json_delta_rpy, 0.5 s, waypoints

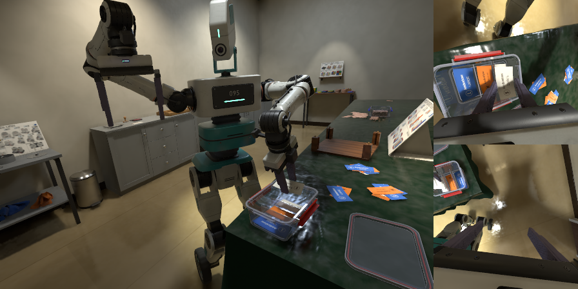R 347 -412 378, 0 0 -100, 0 -100 0, 128. L 476 28 110, -16 37 -91, -35 84 41, 49. Base. Camera 970 -408 464, -89 33 -30, 37 93 -8

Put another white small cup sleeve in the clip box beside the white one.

{"right": {"position": {"x": 0.1, "y": -0.1, "z": -0.2}}, "left": {"position": {"x": -6.2, "y": 16.7, "z": -39.8}, "rotation": {"roll": -0.1, "pitch": 0.0, "yaw": -0.1}, "grip": 0.35}, "base": {"forward": -0.4, "left": 0.1, "turn_left": 0.0}}
